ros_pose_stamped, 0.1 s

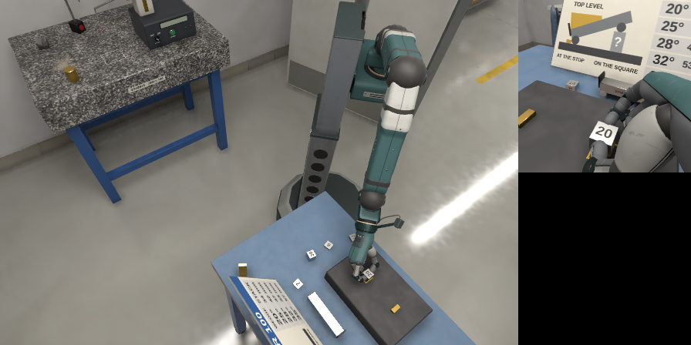R 87 -699 68, 46 -43 -78, -63 -77 5, 10, tips 17 29 107, 18 64 108, 6 45 63. Base. Camera -155 -1123 1047, -13 60 -79, 98 22 0
pose: {position: {x: 0.0866, y: -0.6987, z: 0.0676}, orientation: {x: 0.891, y: -0.308, z: 0.305, w: 0.134}}
gripper: {position: 0.0101}
thumb: {thumb_x: 0.0170, thumb_y: 0.0290, thumb_z: 0.1066}
index: {index_x: 0.0175, index_y: 0.0636, index_z: 0.1084}
middle: {middle_x: 0.0062, middle_y: 0.0445, middle_z: 0.0629}
base: {forward: 0.0000, left: 0.0000, turn_left: 0.000}

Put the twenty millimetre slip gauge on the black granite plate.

pose: {position: {x: 0.0874, y: -0.6994, z: 0.0566}, orientation: {x: 0.891, y: -0.308, z: 0.306, w: 0.136}}
gripper: {position: 0.0000}
thumb: {thumb_x: 0.0169, thumb_y: 0.0349, thumb_z: 0.1037}
index: {index_x: 0.0188, index_y: 0.0545, index_z: 0.1041}
middle: {middle_x: 0.0062, middle_y: 0.0446, middle_z: 0.0628}
